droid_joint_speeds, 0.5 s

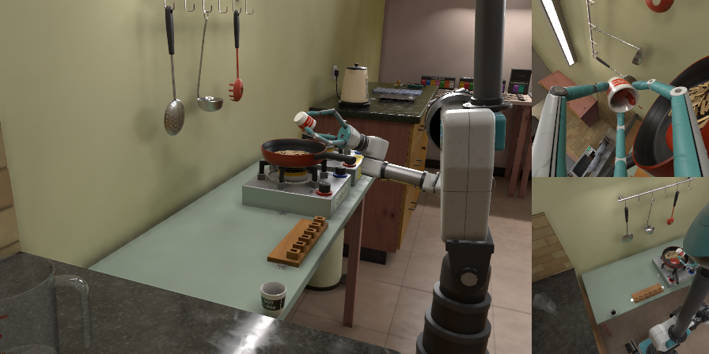R joints 159 140 -146 100 -20 58 -101, 482 -461 1045, 74 57 36, 29 21 -93, 46, tips 0 -29 199, 26 15 199, -25 16 199. Torso joints 262. Camera 142 1017 1357, 29 -90 -31, -95 -31 1

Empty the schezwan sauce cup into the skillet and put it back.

[0.00, 0.00, 0.00, 0.00, 0.00, 0.00, 0.00, 0.82, 0.000, 0.000, 0.000, 0.000, 0.000, 0.000, -0.003, -0.001, 0.000, 0.000]
